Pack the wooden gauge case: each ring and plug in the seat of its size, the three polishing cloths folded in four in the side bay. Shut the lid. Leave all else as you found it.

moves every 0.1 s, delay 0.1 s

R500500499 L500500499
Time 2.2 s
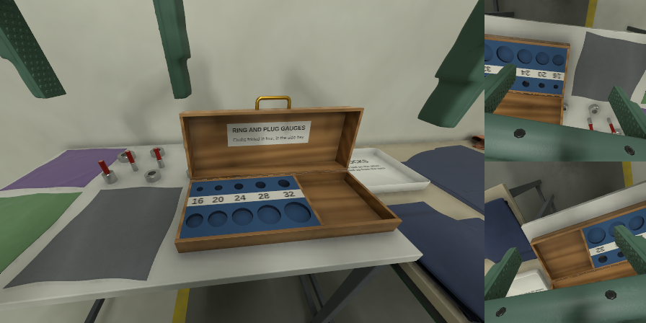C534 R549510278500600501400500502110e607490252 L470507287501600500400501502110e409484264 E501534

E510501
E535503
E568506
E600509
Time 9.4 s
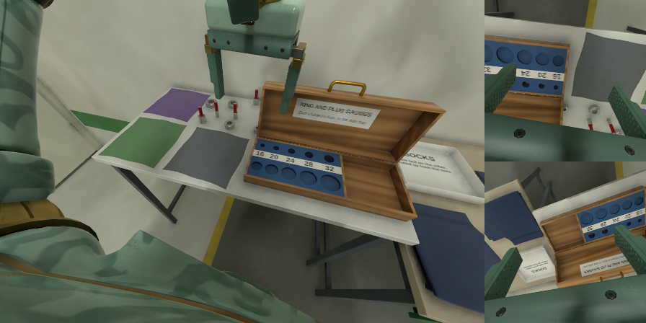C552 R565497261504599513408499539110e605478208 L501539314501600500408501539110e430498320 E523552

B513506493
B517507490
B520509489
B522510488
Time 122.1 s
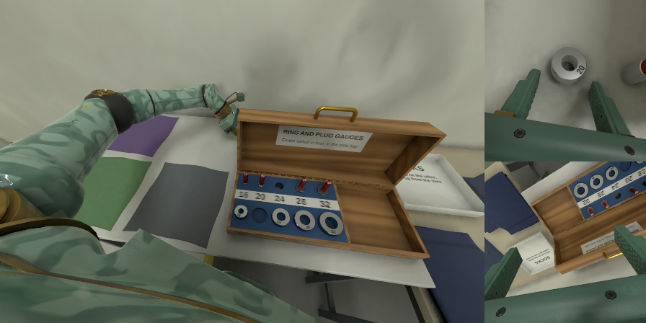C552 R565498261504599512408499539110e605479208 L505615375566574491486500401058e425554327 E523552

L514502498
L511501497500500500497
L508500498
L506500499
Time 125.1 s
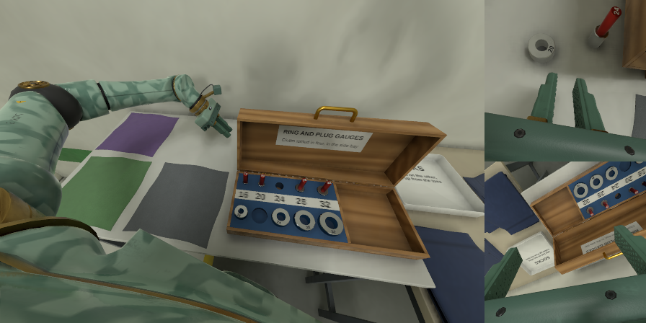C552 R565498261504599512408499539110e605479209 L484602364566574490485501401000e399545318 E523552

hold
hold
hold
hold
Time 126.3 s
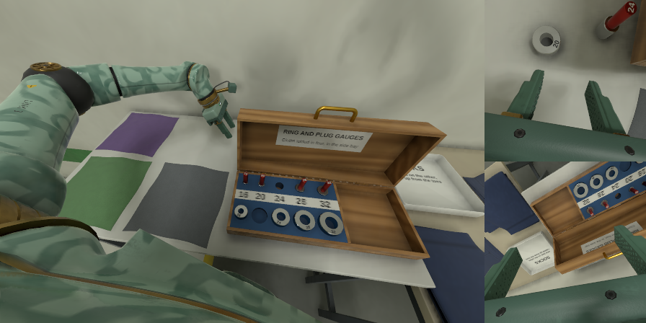C552 R565498261504599512408499539110e605479208 L489603369541591494485500401050e414539325 E523552

L513503510503500516500
L514504509503500516503
L516506507503499516500
L518507505503500515500
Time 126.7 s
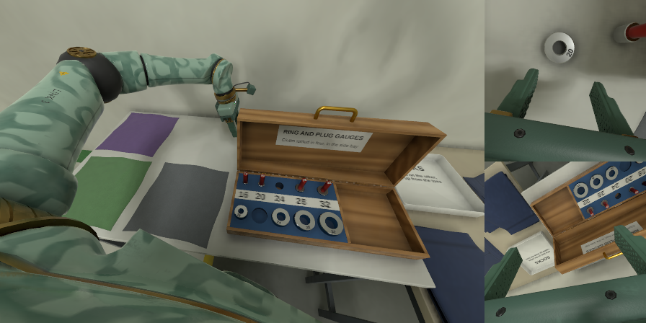C552 R565498261504599512408499539110e605479208 L495605373519598497486500401062e430535330 E523552

L518507504503500513500
L515506503502500511500
L511505501502500508500
L508503500502500505500
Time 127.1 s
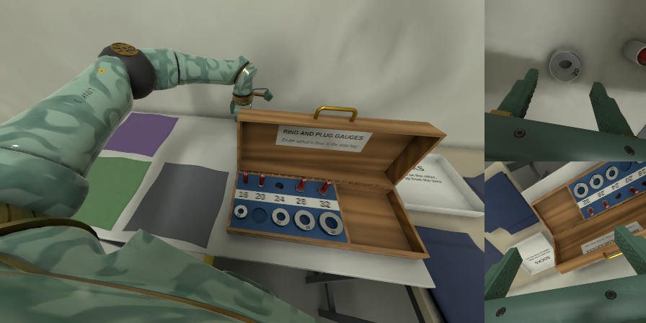C552 R565498261504599512408499539110e605479208 L501608374502600499486500401062e446535330 E523552

L504501500501500503500
hold
L500500500
hold
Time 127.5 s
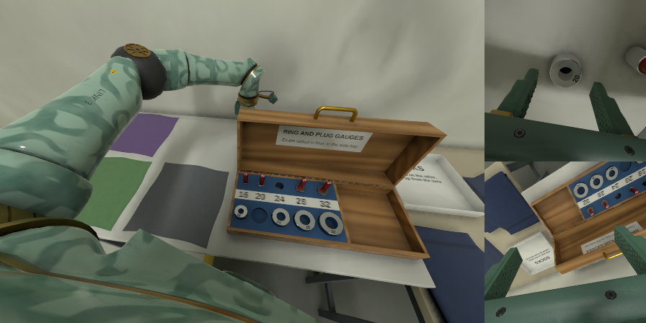C552 R565498261504599512408499539110e605479208 L503608374500600500486500401062e448535330 E523552

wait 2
L500505499
L499511499500500499496
L499516499
L499517499500500500494
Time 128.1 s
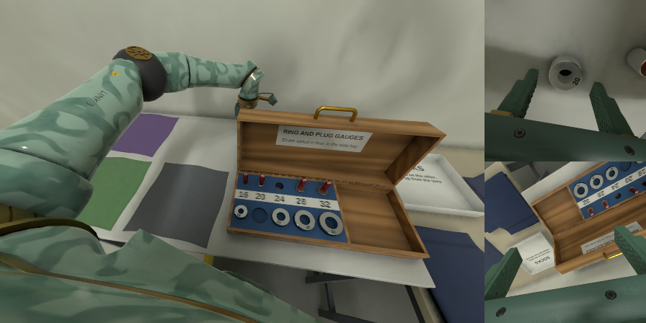C552 R565498261504599512408499539110e605479208 L502611374500600500486500401058e448537330 E523552

L500515499
L500510499
L500505499
hold
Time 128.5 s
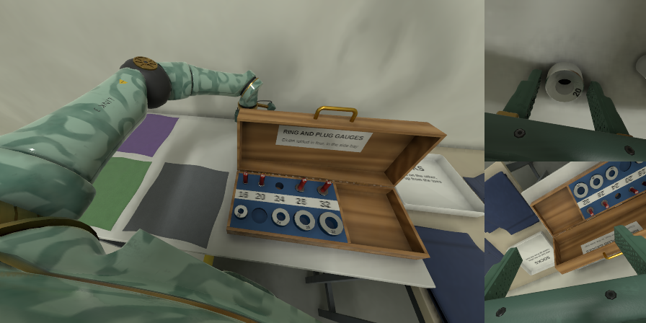C552 R565498261504599512408499539110e605479208 L502617374500600500486500401055e449540330 E523552

hold
L500499500
L500499500500500500460
L500499500500500500460
L500499500500500500460
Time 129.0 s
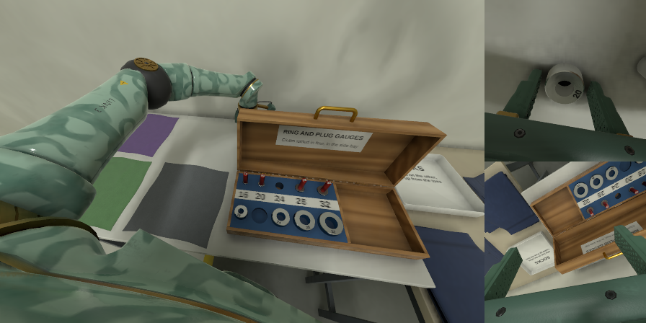C552 R565498261504599512408499539110e605479208 L502617374500600500486500401040e449540330 E523552

L500499499500500500490
L500499499500500500490
L500499500500500500490
hold
hold
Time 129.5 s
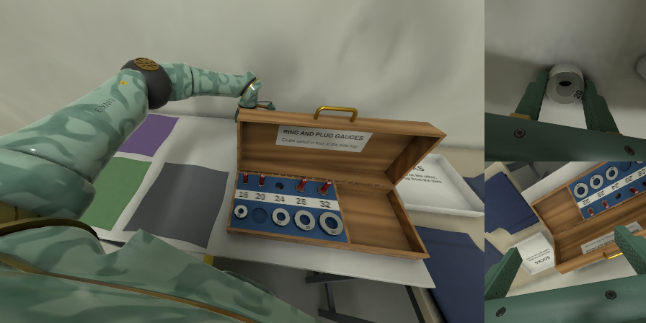C552 R565498261504599512408499539110e605479208 L502617374500600500486500401041e450540330 E523552

hold
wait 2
L498491500
L495482501
L487473502
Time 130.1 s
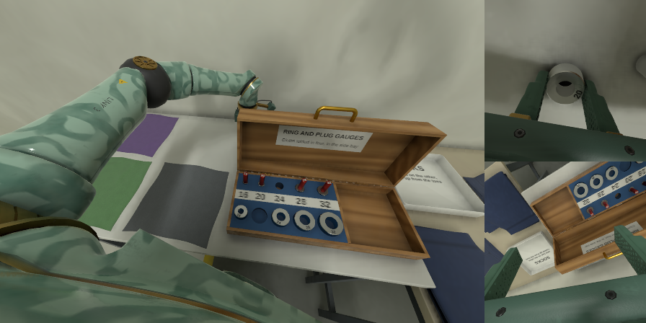C552 R565498261504599512408499539110e605479208 L502614374500600500486500401041e448538330 E523552

L478470502
L468475504
L459484505
L454490506
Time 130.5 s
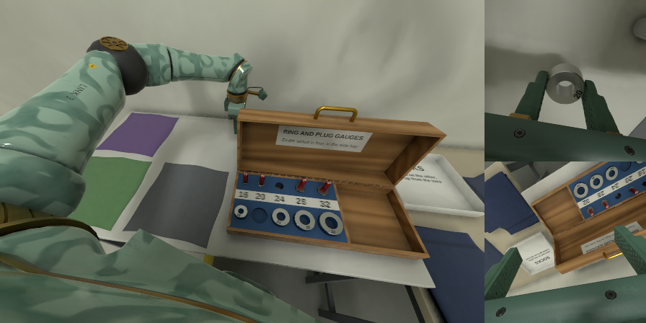C552 R565498261504599512408499539110e605479208 L489604376500600500486500401041e436531330 E523552

L454492504
L456492498
L458491489
L465491477
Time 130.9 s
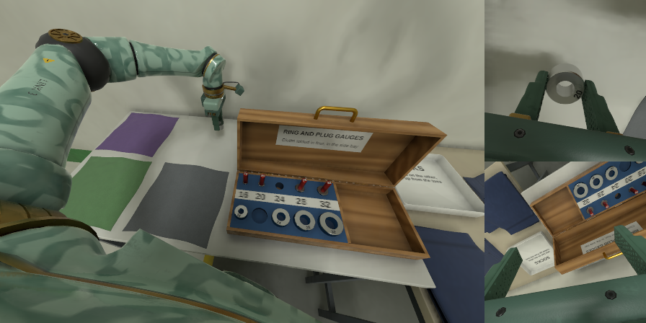C552 R565498261504599512408499539110e605479208 L470601375500600501486501401041e419528327 E523552

L472492467499500500500
L481493459
L488494456
L490494454
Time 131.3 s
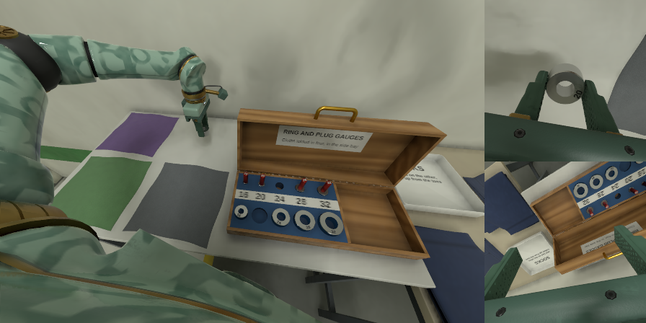C552 R565498261504599512408499539110e605479208 L461599360500600501486501401041e403526319 E523552

L491494454
L491495453e475498483
L491495453e477500483
L491494454e478503483
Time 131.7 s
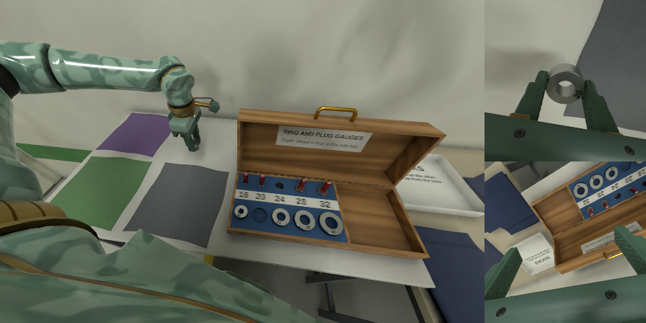C552 R565498262504599512408499539110e606479209 L457597340500600501486501401041e392527312 E523552

L492495454e481505484
L498495454e487504489
L505496454e495501495
L516497458499500500500e509495506
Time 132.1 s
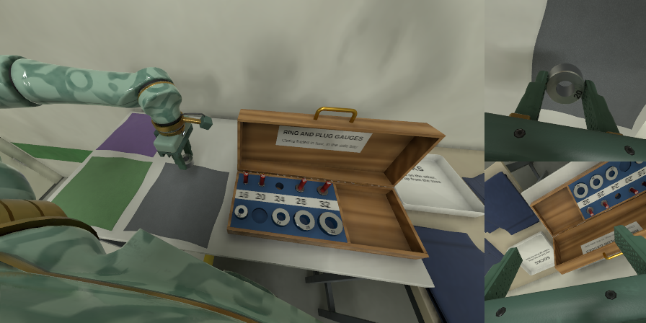C552 R565498262504599512408499539110e606479209 L456596321500600501486501401041e387528307 E523552

L526497463e521491518
L534499470e534491528
L539500475e544490531
L542500478
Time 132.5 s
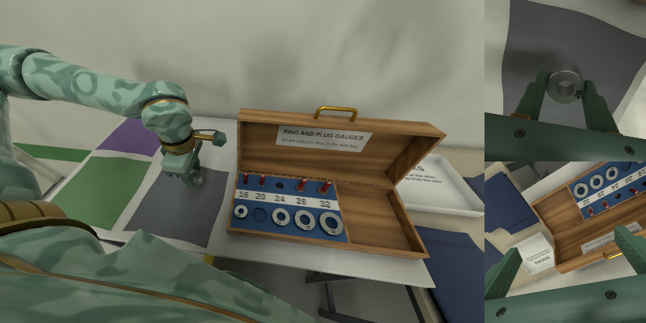C552 R565498261504599512408499539110e605479208 L469595308500600500486500401041e400524317 E523552

L543500480
L544501480
L543501480
L543501480
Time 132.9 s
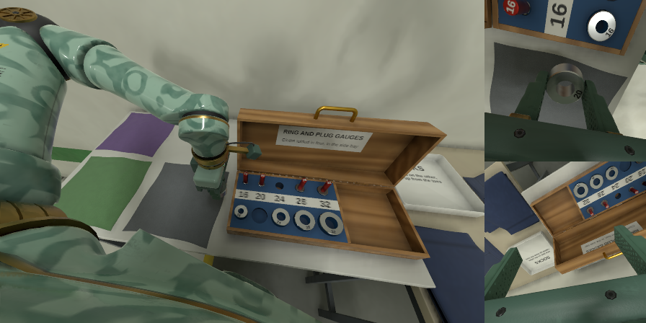C552 R565498261504599512408499539110e605479208 L487595300499600500486500401041e423523327 E523552

L543501481
L542503481
L539507482
L529514486
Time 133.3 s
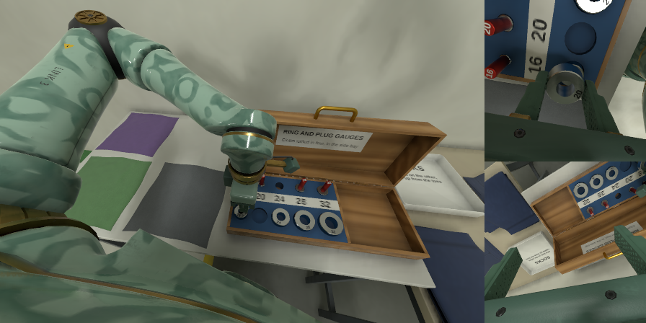C552 R565498261504599512408499539110e605479208 L504597292499600500486500401041e445525330 E523552

L518519490
L510519494
L506515496
L503507498
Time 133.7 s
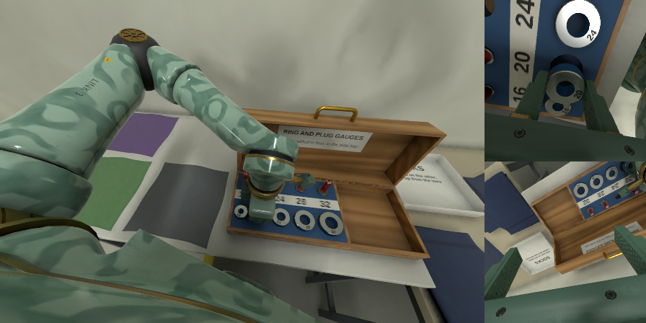C552 R565498261504599512408499539110e605479208 L510605290500600500486500401041e453530330 E523552

hold
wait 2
L500500500
hold
L500501500
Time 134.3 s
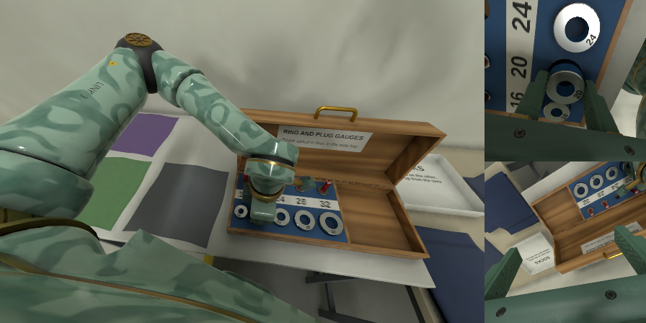C552 R565498261504599512408499539110e605479208 L510605290500600500486500401041e453531330 E523552

L500502500
L500503499e503499499
L500503499
L500503500
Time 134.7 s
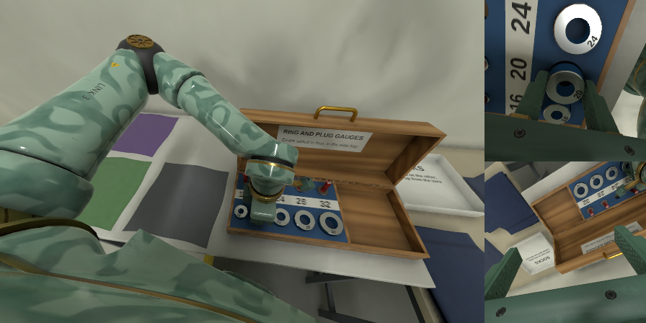C552 R565498261504599512408499539110e605479208 L510607290500600500486500401041e454531329 E523552

L500504500
L499504500
L499504500
L500503499
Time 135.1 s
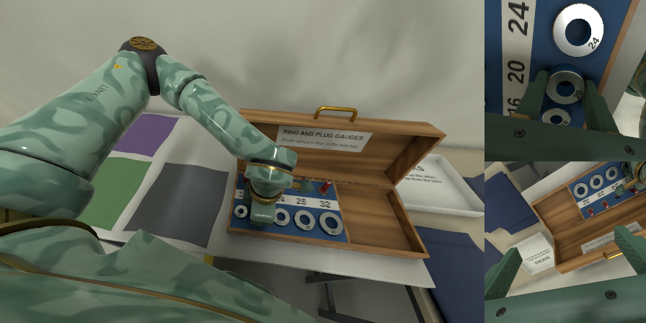C552 R565498261504599512408499539110e605479208 L510609290500600500486500401041e454532330 E523552

L500503499
L500503500
L500499500
hold
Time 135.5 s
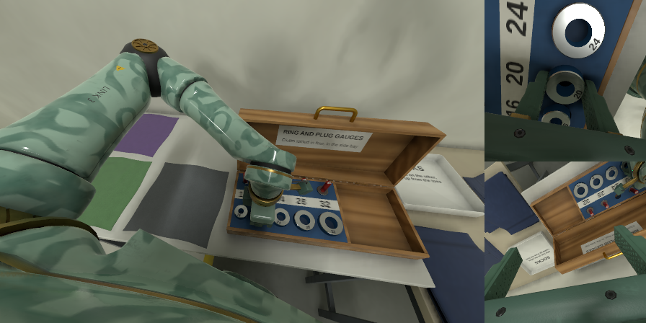C552 R565498261504599512408499539110e605479209 L510610290500600500486500401041e454533330 E523552

hold
hold
hold
hold
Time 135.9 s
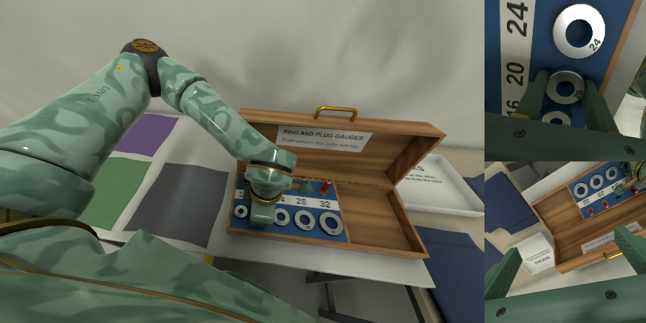C552 R565498261504599512408499539110e605479209 L510610290500600500486500401041e454533330 E523552

L500500499500500500512
hold
L499500500
hold
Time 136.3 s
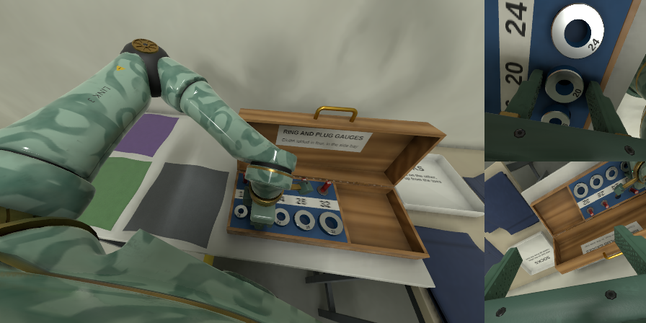C552 R565498261504599512408499539110e605479209 L510610290500600500486500401053e454533330 E523552

hold
hold
L499493500
L499484500500500500503
L498475500
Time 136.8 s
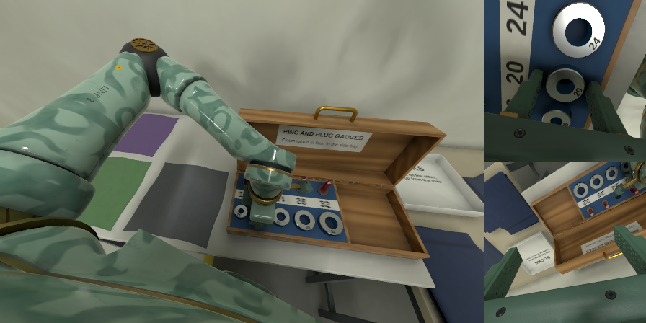C552 R565498261504599512408499539110e605479208 L510608290500600500486500401054e453531330 E523552

L495469501
L487470505500499500500
L479476509
L471486512500499500500
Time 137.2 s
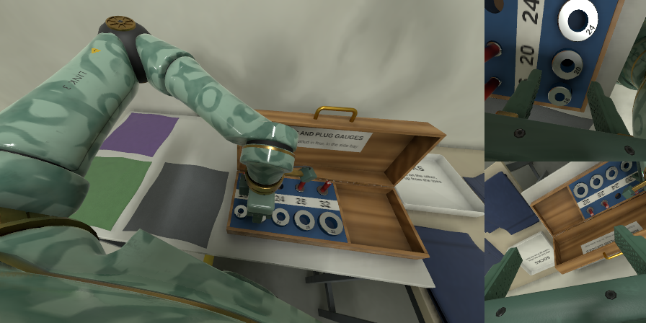C552 R565498261504599512408499539110e605479209 L506596291501600500486500401056e444523329 E523552

L467495514500499501497
L465498516500499501500
L465499515500498501500
L464500515
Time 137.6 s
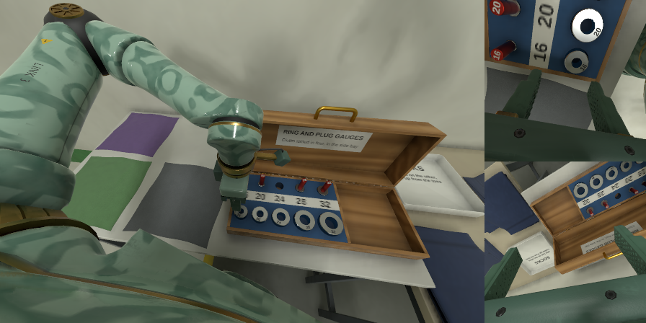C552 R565498261504599512408499539110e605479208 L492593298501600500488500401055e426522327 E523552

L465500515
L465500516501499500500
L464499516501498500500
L465499515500498501500
